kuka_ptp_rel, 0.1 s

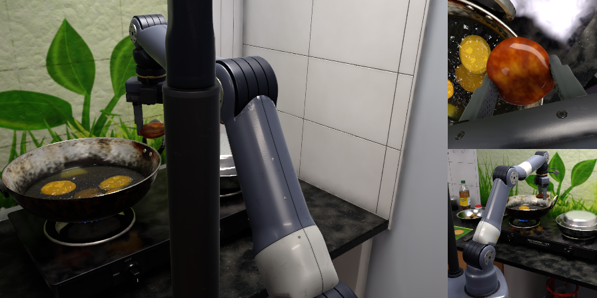R joints -40 39 37 -1 102 40, 486 350 304, 5 1 -100, 0 -100 -1, 60. Torso joints 518. Camera -438 79 639, 92 11 -37, 12 -99 1

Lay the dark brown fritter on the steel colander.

PTP_REL {A1 2.25, A2 0.48, A3 -0.87, A4 -0.43, A5 0.21, A6 -2.36}
GRIP(59.8)
